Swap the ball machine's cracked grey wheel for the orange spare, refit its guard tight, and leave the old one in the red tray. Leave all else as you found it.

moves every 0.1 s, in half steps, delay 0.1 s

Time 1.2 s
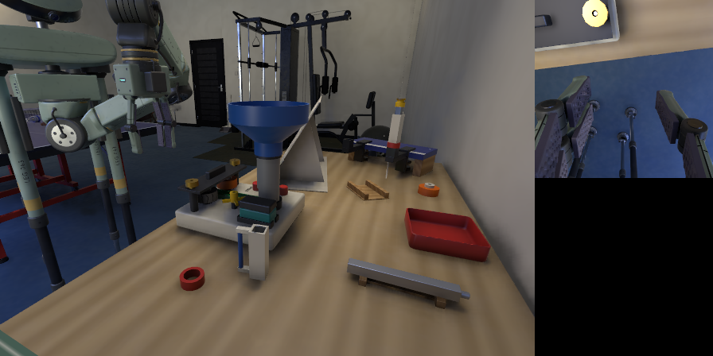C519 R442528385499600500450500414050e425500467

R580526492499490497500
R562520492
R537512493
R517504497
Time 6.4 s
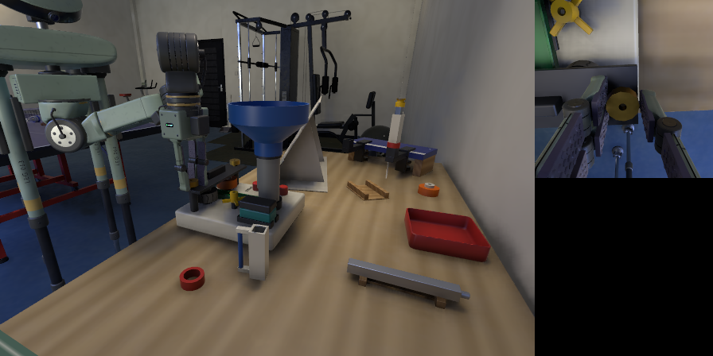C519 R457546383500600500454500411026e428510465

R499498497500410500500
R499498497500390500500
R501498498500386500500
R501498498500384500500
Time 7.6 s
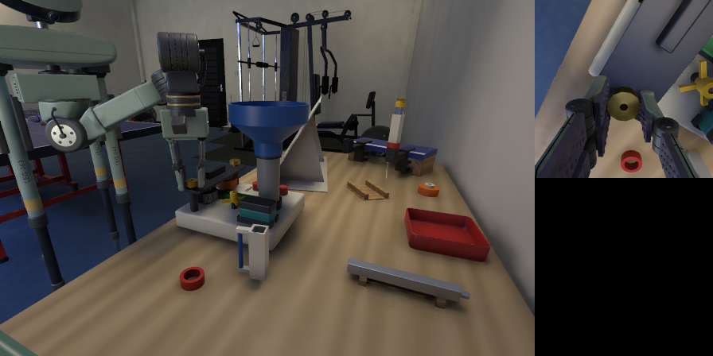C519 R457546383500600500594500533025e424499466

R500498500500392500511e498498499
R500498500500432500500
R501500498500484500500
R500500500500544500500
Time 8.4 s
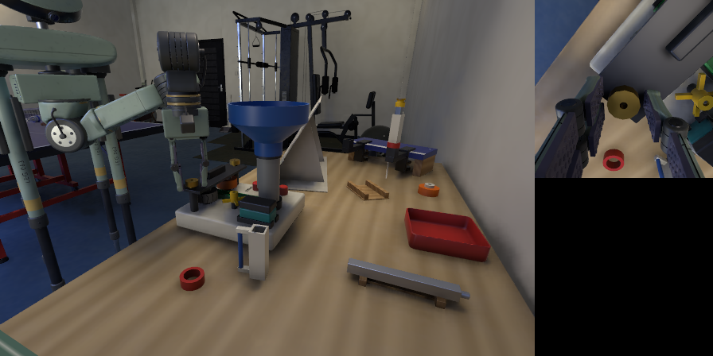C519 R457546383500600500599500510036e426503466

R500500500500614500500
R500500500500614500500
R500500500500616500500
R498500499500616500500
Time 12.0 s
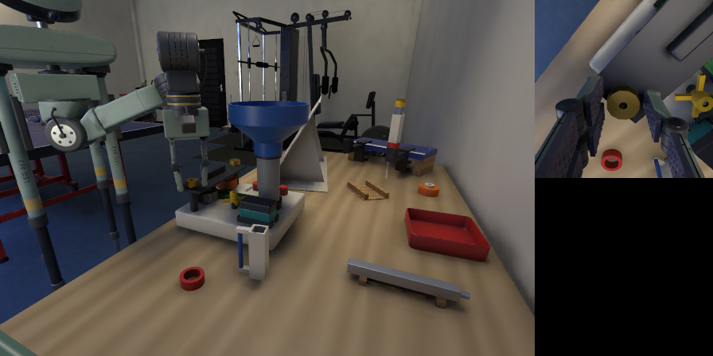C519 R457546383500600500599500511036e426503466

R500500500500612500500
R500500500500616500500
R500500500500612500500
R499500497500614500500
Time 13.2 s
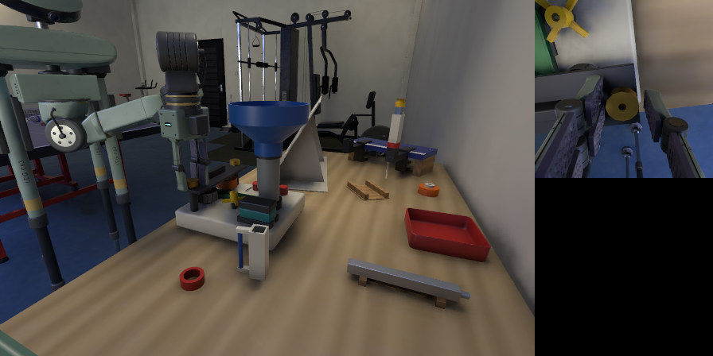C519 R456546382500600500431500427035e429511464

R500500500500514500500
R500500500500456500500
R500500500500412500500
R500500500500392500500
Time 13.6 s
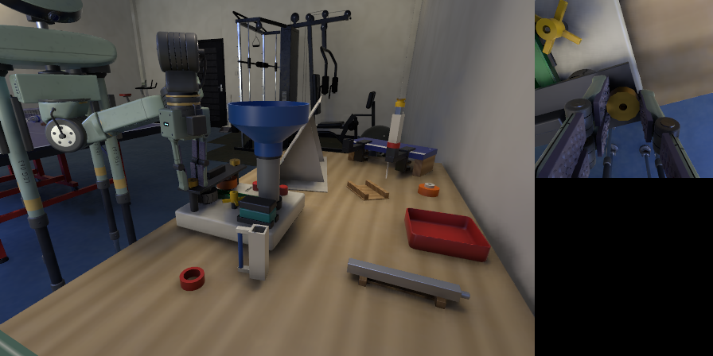C519 R457546383500600500448500415025e429511465

R500500500500384500500
R500500500500386500500
R500500500500386500500
R500500500500386500500e493476501
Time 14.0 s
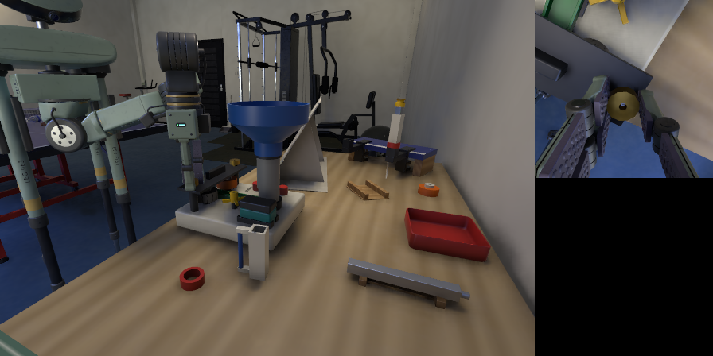C519 R457546383500600500527500404025e427507465

R500500500500386500500
R500500500500388500500
R500500500500386500500
R500500500500386500500
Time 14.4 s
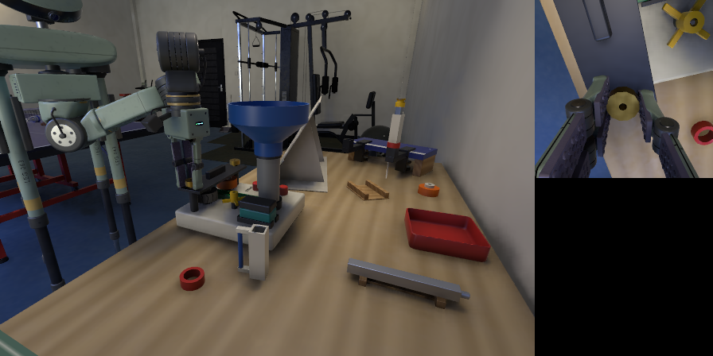C519 R457546383500600500590500456025e426502466

R500500500500388500500
R500500500500386500500
R498500499500388500500e496492500
R498500499500388500500
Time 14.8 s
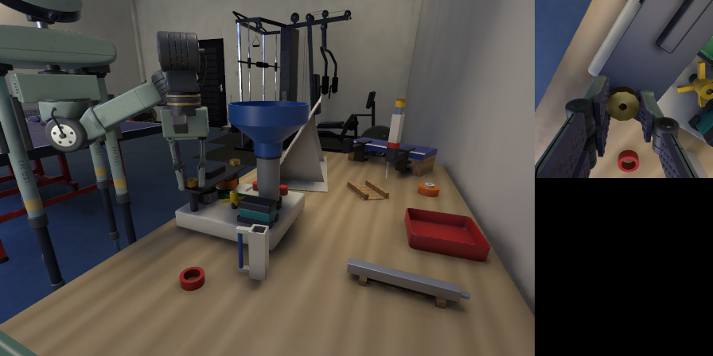C519 R457546383500600500594500535025e424499466

R498500499500396500511
R498500499500434500500
R498500499500486500500
R502500501500544500500
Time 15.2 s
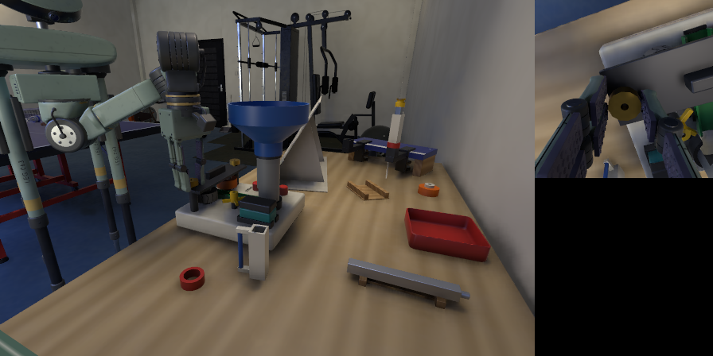C519 R456546382500600500568500573036e423497466

R502498501500588500500
R501500498500610500500
R500500500500612500500
R500500500500612500500
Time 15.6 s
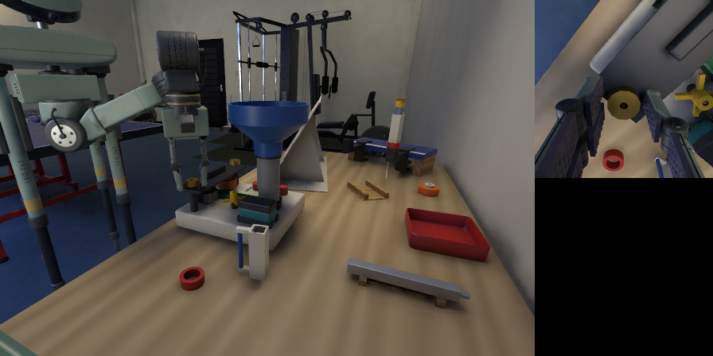C519 R457546382500600500599500512036e425501466

R500500500500614500500
R501500498500612500500
R500500500500614500500
R500500500500612500500
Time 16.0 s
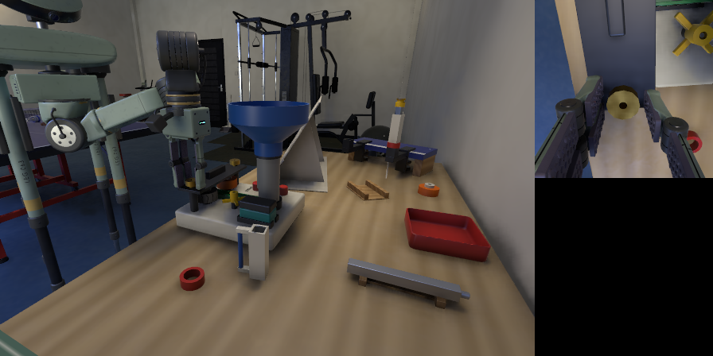C519 R457546383500600500576500435036e427506465

R498500499500612500500
R498502499500614500500
R498500499500614500500
R500500500500612500500e498494499
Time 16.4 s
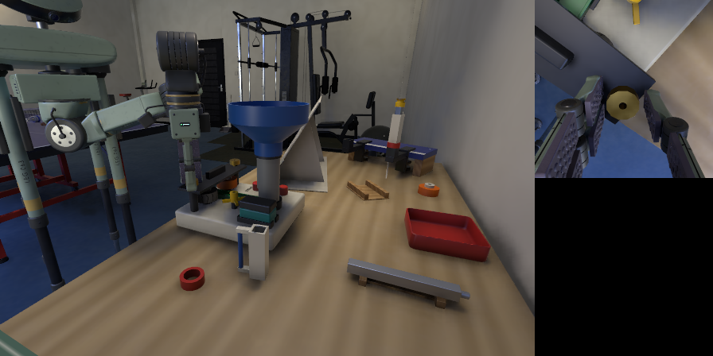C519 R456546382500600500505500400036e428510465

R500500500500612500500
R500500500501612498500
R500500500500604500480
R500500500500568500500
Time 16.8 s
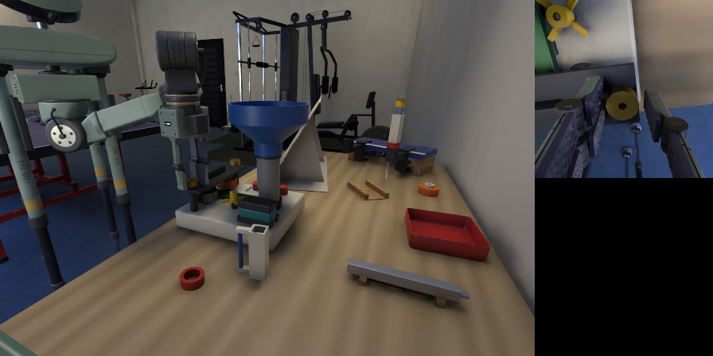C519 R457546382500600500432500426036e428510465

R500500500500516500500
R500500500500456500500
R500500500500412500500
R500500500500390500500
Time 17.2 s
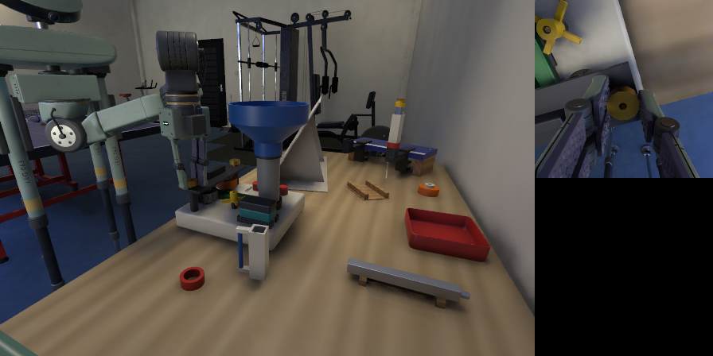C519 R457546383500600500449500414025e428509465

R500500500500386500500
R500500500500384500500
R500500500500386500500
R500500500500388500500
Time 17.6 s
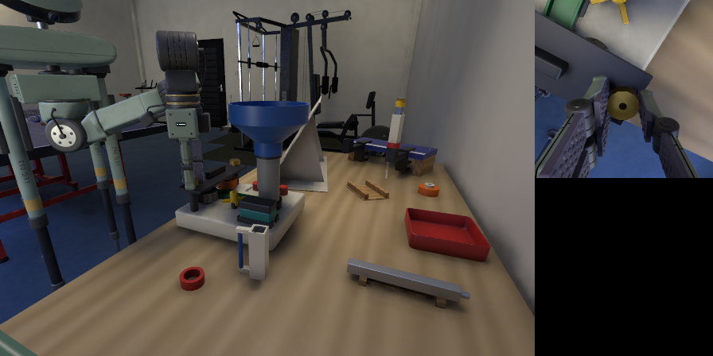C519 R457546382500600500529500404025e427506465

R500500500500388500500e490474502
R500500500500388500500
R500500500500388500500
R500500500500386500500
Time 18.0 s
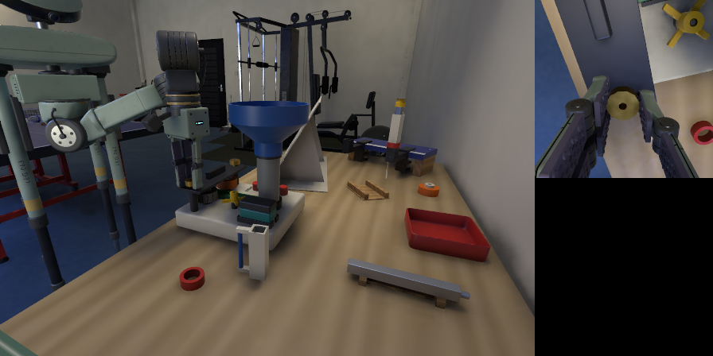C519 R457546383500600500589500454025e425501466

R500500500500386500500
R500500500500388500500e500500500
R498500499500388500500
R498500499500386500500e499496502
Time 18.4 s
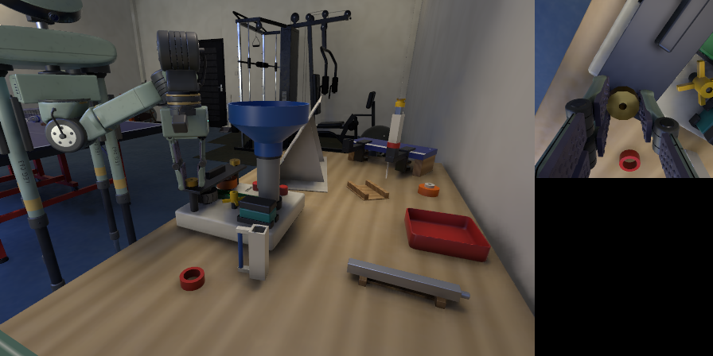C519 R457546383500600500594500535025e424499466

R498500499500396500500e502504501
R498500499500432500500
R498500499500472500500
hold
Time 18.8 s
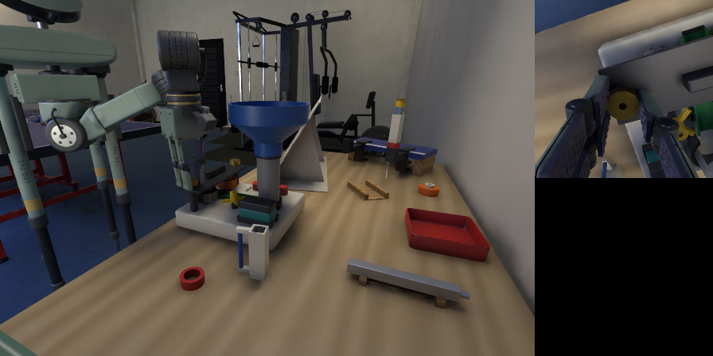C519 R457546383500600500565500576025e424499466

hold
R498500499500504500511
R499500497500512500500
R501500498500546500500
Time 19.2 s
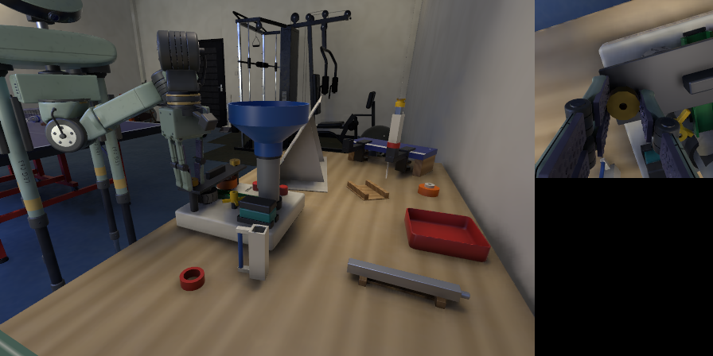C519 R457546382500600500567500574031e424499465

R502500501500582500500
R500502500500602500500
R500500500500604500500
R500500500500604500500
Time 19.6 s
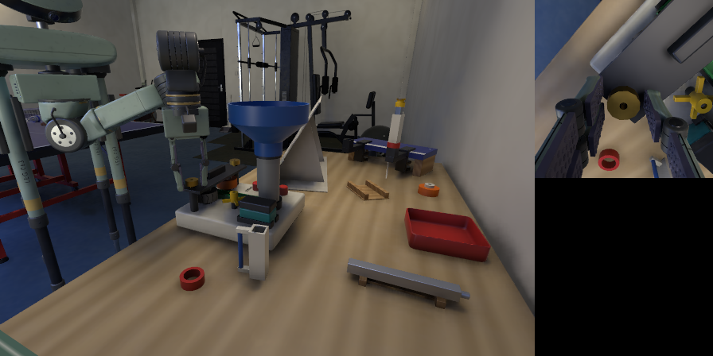C519 R457546382500600500599500516036e426503465

R500500500500602500500
R498500499500602500500
R501500498500604500500
R500500500500606500500
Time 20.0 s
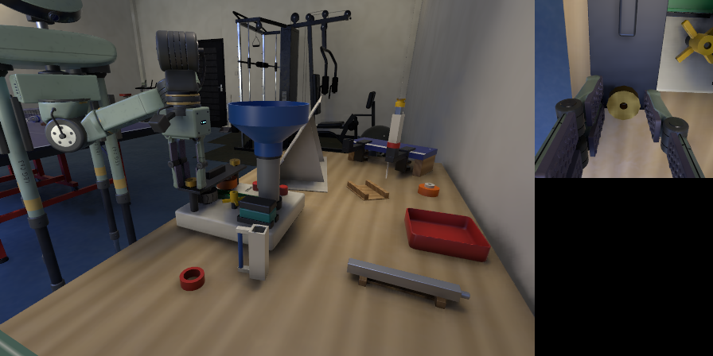C519 R457546382500600500583500444036e427507465

R500502500500602500500
R498500499500604500500
R500500500500604500500e500498500
R500500500502604501500e496488500
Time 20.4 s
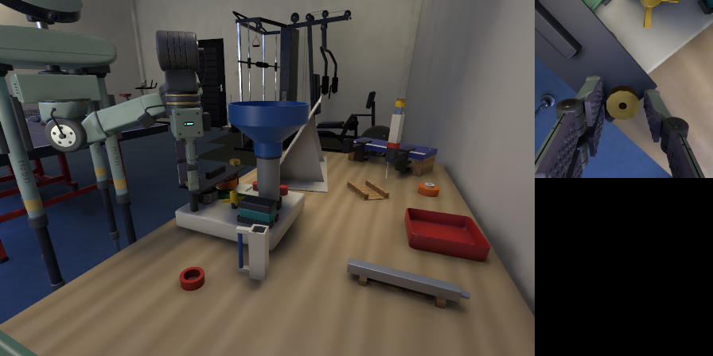C519 R457546382500600500523500403036e428509465

R500500500500596500480
R498500499500560500500
R500500500500512500500
R500500500500460500500
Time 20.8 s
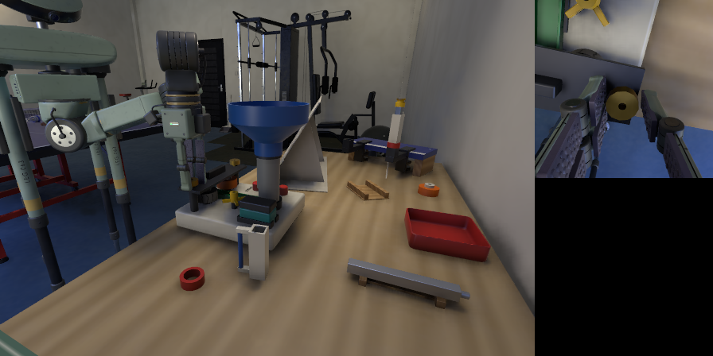C519 R457546383500600500480500402026e428509465

R501500498500418500500
R501500498500400500500
R501500498500396500500
R501500498500394500500
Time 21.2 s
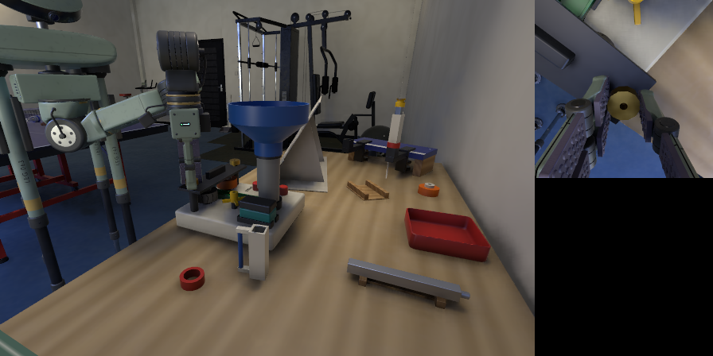C519 R457546383500600500544500410025e427506465

R501500498500396500500
R500500500500394500500
R500500500500396500500
R500500500500394500500
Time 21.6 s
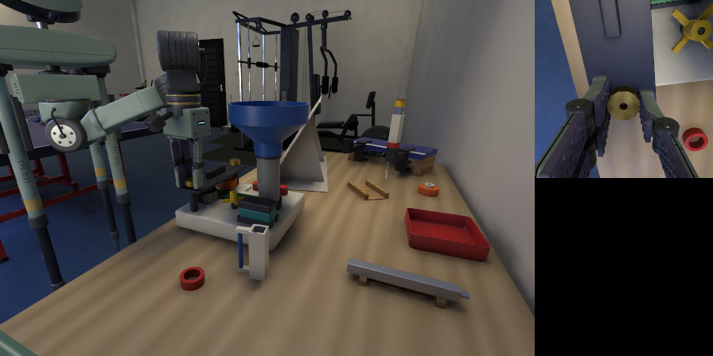C519 R457546383500600500593500464025e426502466

R500500500500394500500
R500500500500396500500
R500500500500396500500e500498500
R500500500500396500500
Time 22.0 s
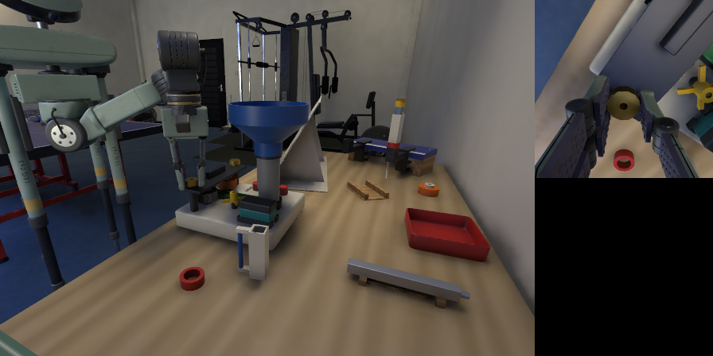C519 R457546383500600500593500538025e424499466

R500500500500402500511
R500500500500440500500
R500500500500486500500
R500500500500542500500
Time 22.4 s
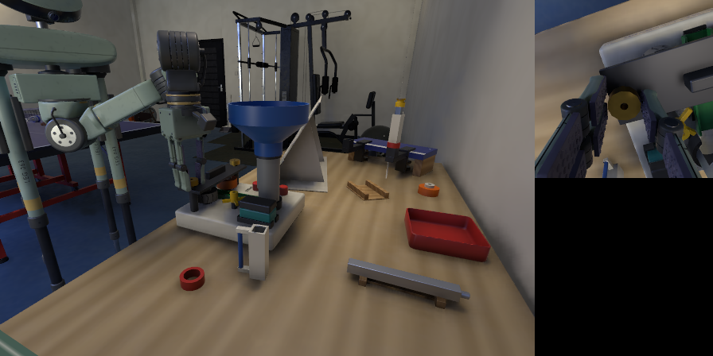C519 R457546383500600500567500574036e424497466

R500500500500582500500
R500500500500600500500
R500500500500602500500
R501500498500606500500
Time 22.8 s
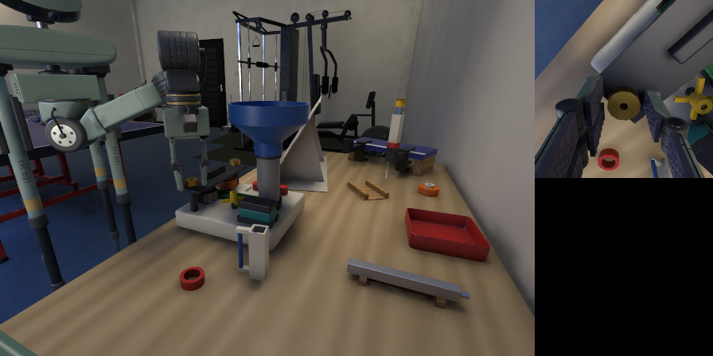C519 R457546383500600500598500518036e425502466

R500500500500606500500
R500500500500604500500
R500500500500604500500
R501500498500602500500
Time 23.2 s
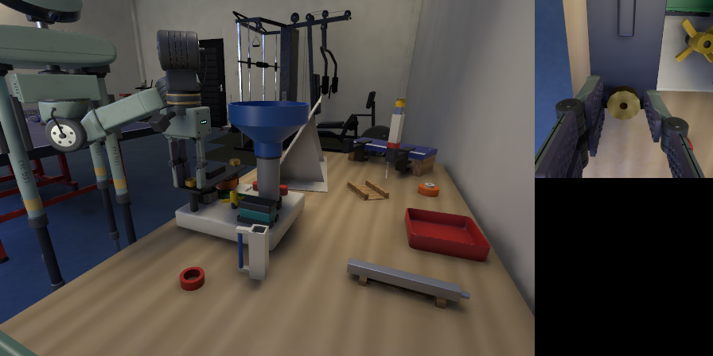C519 R457546383500600500583500444036e427506465

R498500499500604500500
R498500499500604500500
R500502500500606500500
R500500500500606500500e500502500
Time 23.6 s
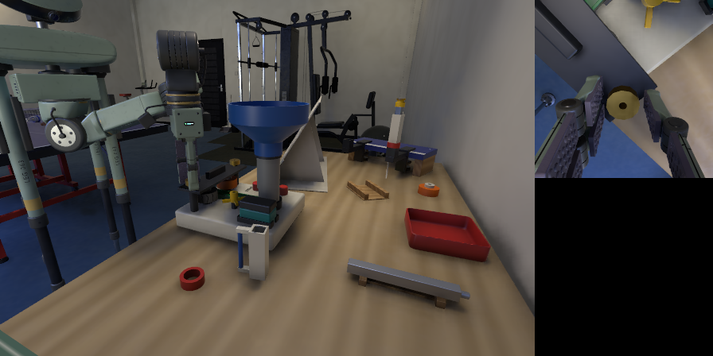C519 R457546382500600500523500403036e428509465

R500500500500596500480e496490503
R500498500500560500500
R500500500500512500500
R500502500500456500500
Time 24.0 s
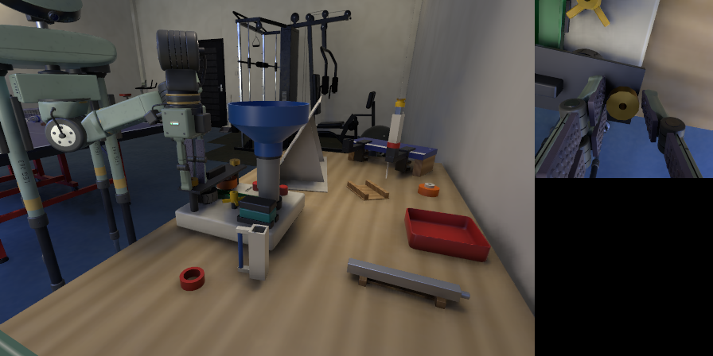C519 R457546383500600500480500402026e428508465

R498500499500412500500
R498500499500390500500
R498500499500386500500
R499500497500384500500
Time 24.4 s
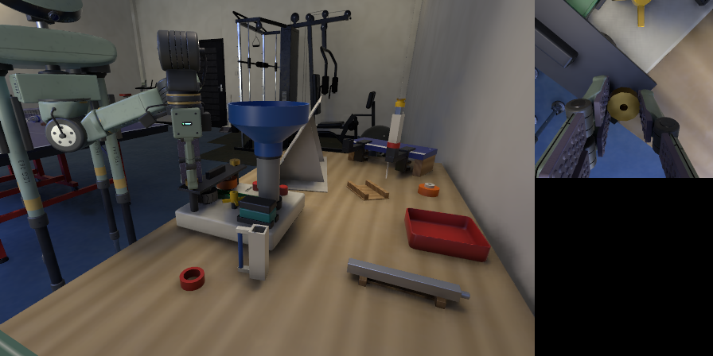C519 R457546383500600500549500413025e427505465

R499500497500384500500
R499500497500384500500
R499500497500386500500
R499500497500386500500
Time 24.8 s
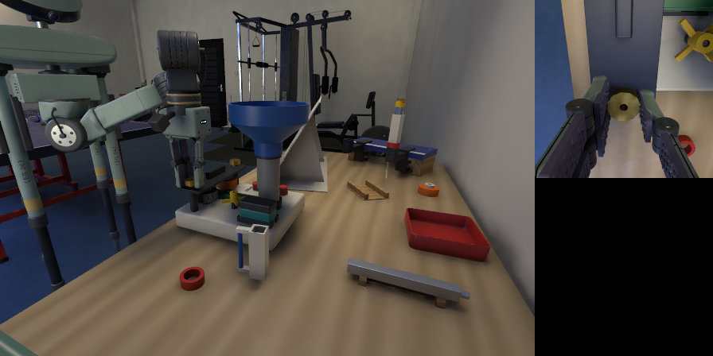C519 R457546383500600500598500478025e425500466

R499500497500386500500e496490498
R501500498500384500500
R501500498500390500500e496492498
R501498498500414500500e498498499
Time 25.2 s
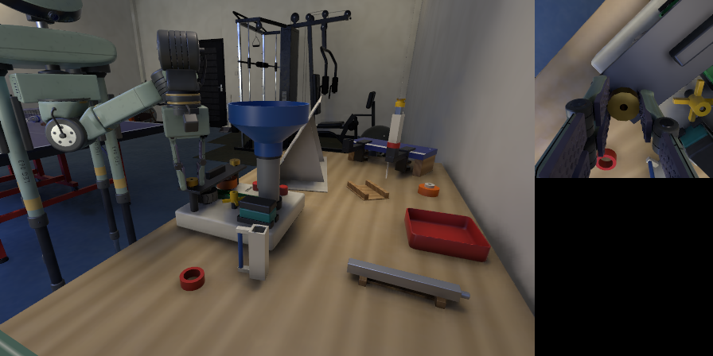C519 R457545383500600500583500555025e424498466

R501494498500444500500e504512500
R501494498498474499500
hold
hold
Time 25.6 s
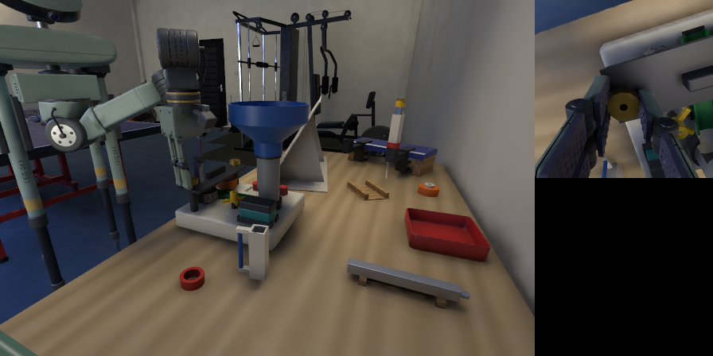C519 R457545383500600500566500575025e424499466

R501488498500500500500
R499478497500502500500
R494474486500510500500
R487480472500520500500
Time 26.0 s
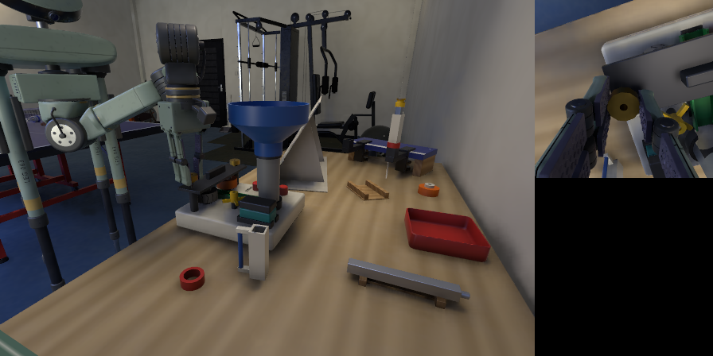C519 R456541382500600500568500573025e424498464

R478500449500538500500
R471524435501554498500
R469552432501566498500
R471572437500572500500
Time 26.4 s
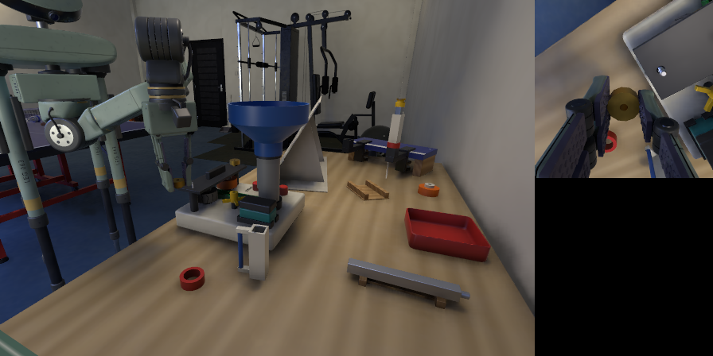C519 R451545370500600501589499545025e425501454

R479586452499572502500
R488588470497566501500
R494576486498548499500
R497558496498530499500
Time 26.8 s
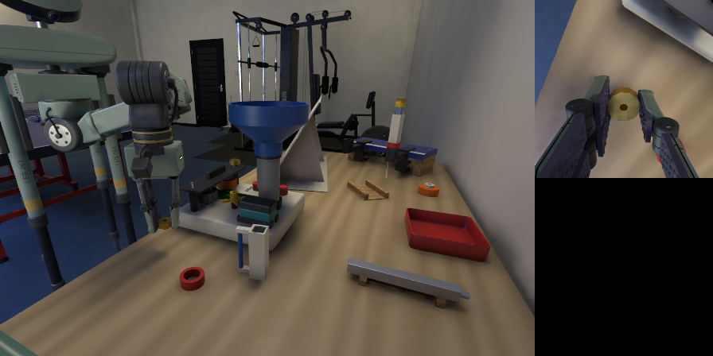C519 R448563362500600500600500501025e428512450

R498542499500514500500
R500532500
R500522500
R500512500
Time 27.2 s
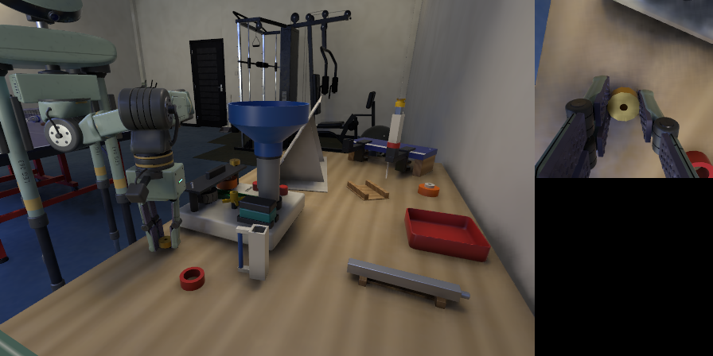C519 R447570362500600500600500495025e429515450

R500506500
R500502500500500500515
hold
hold
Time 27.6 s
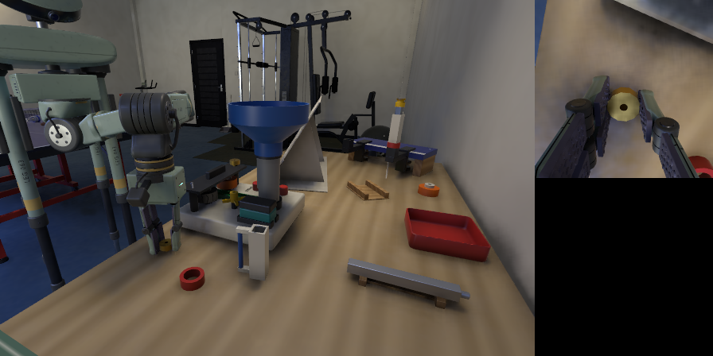C519 R447571362500600500600500495029e429516450

hold
hold
hold
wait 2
R500484500
